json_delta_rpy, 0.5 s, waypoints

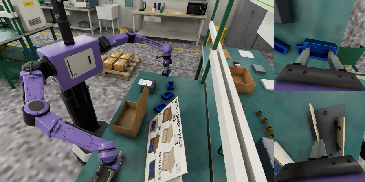R 628 -267 46, 0 1 -100, -94 -34 0, 2. L 429 650 121, 12 3 -99, -22 97 0, 59. Base. Camera 916 -433 820, -48 61 -63, 79 61 0

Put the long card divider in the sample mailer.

{"right": {"position": {"x": -7.1, "y": 9.1, "z": 60.1}, "rotation": {"roll": -0.4, "pitch": -0.3, "yaw": 0.1}, "grip": 0.00}, "left": {"position": {"x": 0.3, "y": -0.1, "z": 2.1}, "rotation": {"roll": 0.3, "pitch": 0.5, "yaw": -0.6}, "grip": 0.73}, "base": {"forward": -0.1, "left": 0.0, "turn_left": 0.0}}
